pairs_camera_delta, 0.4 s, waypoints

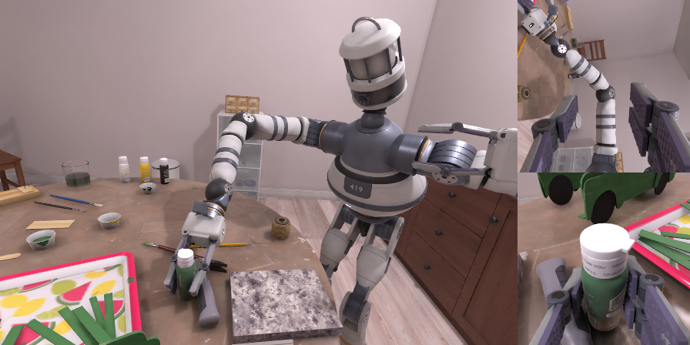R -141 209 496, -18 69 -70, -98 -12 13, 34. L 301 -44 467, -89 -15 43, 7 -98 -19, 52. Camera 413, 7 -94 -33

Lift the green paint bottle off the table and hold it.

R: position x=+0 y=-10 z=-4 rotation rx=-0.1 ry=+0.0 rz=+0.0 grip=-34 | L: position x=-4 y=+1 z=+2 rotation rx=-1.6 ry=+0.8 rz=-1.1 grip=-1
